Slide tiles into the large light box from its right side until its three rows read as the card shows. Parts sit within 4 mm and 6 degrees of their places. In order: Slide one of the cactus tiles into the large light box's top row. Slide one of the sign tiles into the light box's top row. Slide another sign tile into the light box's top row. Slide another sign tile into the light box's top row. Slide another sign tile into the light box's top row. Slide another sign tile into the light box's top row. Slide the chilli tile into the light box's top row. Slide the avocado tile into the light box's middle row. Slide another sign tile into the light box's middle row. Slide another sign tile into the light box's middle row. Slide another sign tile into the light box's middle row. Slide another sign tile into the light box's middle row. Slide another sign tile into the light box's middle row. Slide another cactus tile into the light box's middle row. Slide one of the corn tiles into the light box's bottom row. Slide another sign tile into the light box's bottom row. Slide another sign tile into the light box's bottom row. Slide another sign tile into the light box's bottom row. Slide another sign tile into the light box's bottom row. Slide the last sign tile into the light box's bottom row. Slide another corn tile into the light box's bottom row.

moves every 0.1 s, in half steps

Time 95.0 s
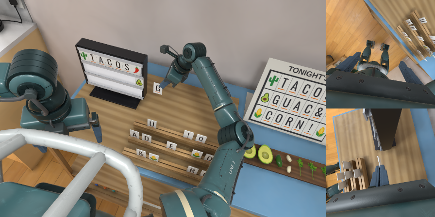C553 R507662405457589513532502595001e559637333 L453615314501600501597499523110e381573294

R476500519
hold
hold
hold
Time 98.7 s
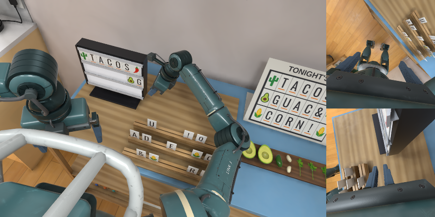C553 R499668398457589514532501595016e561641331 L453615314501600500597499523110e381574294

R525504405
R518510406
R512518409
R507526431
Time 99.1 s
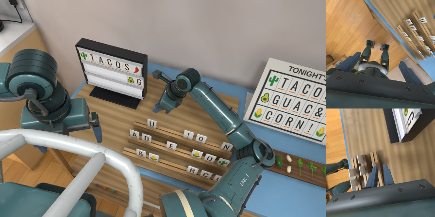C553 R503670379457589515533500595016e576642318 L453615314501600500597499523110e381574294

R504528459
R500518482
hold
R501500498
hold
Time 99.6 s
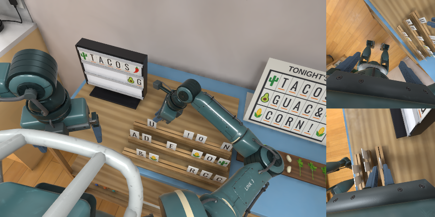C553 R503674373457589514532501595016e579642314 L453615314501600500597499523110e381574294

R500504500
R499518502
R499534502
R500536500
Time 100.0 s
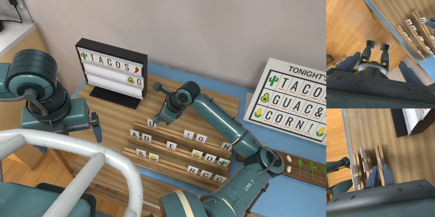C553 R503677373457589514532501595016e579644314 L453615314501600500597499523110e381574294

R500528500
R500516500
hold
hold
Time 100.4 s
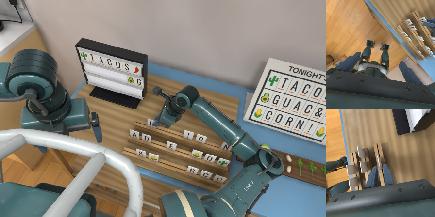C553 R503681373457589514532501595016e579645313 L453615314501600500597499523110e381574294

hold
R500500500500502500484
hold
hold
hold
